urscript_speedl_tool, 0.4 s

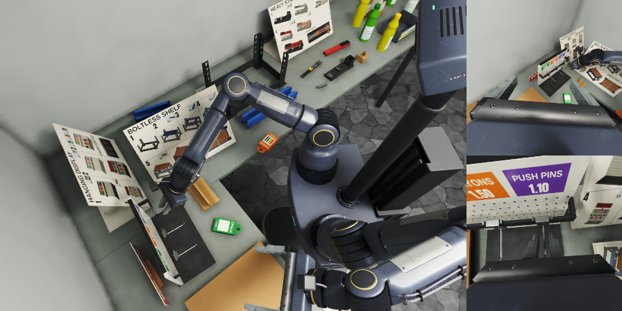R -289 990 347, -49 81 -32, -54 0 84, 20. L 29 671 75, -84 50 19, 22 0 98, 110. Base. Camera 1149, -3 87 50, 100 3 0

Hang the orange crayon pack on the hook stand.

speedl(in_tool([0.016, 0.002, -0.054, 0.00, 0.00, 0.00]), a=5) # right
rq_move(210) # right
speedl(in_tool([0.000, 0.000, 0.000, 0.00, 0.00, 0.00]), a=5) # left
rq_move(0) # left
set_base([0.000, 0.000, 0.000])
